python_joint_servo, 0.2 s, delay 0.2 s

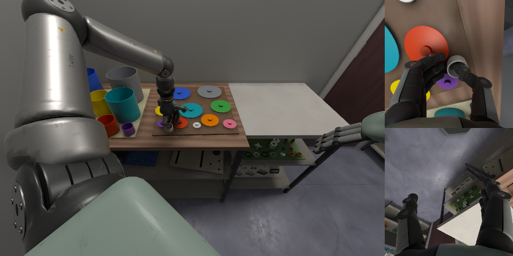R joints 135 19 -124 94 -71 41 68, 545 -128 235, 0 0 -100, 0 100 0, 126, tips 0 -75 145, 23 74 147, 0 74 147, -23 74 147. L joints -36 126 7 102 -51 21 138, 466 495 36, -1 0 -100, -97 -25 1, 19, tips 0 19 145, 23 -16 146, 0 -17 147, -23 -16 146. Torso joints 652. Base. Head 40 45. Camera 117 54 561, 54 45 -71, 64 -77 0
right.servo_j([2.364, 0.339, -2.161, 1.639, -1.247, 0.714, 1.194])
right.gripper.move(0.126)
right.move_thumb(0.000, -0.075, 0.145)
right.move_index(0.023, 0.074, 0.147)
right.move_middle(0.000, 0.074, 0.147)
right.move_ring(-0.023, 0.074, 0.147)
left.servo_j([-0.625, 2.204, 0.123, 1.785, -0.892, 0.373, 2.411])
left.gripper.move(0.019)
left.move_thumb(0.000, 0.019, 0.145)
left.move_index(0.023, -0.016, 0.146)
left.move_middle(0.000, -0.017, 0.147)
left.move_ring(-0.023, -0.016, 0.146)
torso.move(0.652)
base.move(0.000, 0.000, 0.000)
head.move(0.699, 0.787)

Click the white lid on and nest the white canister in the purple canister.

right.servo_j([2.364, 0.340, -2.161, 1.640, -1.247, 0.714, 1.194])
left.servo_j([-0.586, 2.209, 0.117, 1.792, -0.917, 0.392, 2.407])
left.gripper.move(0.018)
left.move_index(0.023, -0.017, 0.147)
head.move(0.697, 0.787)
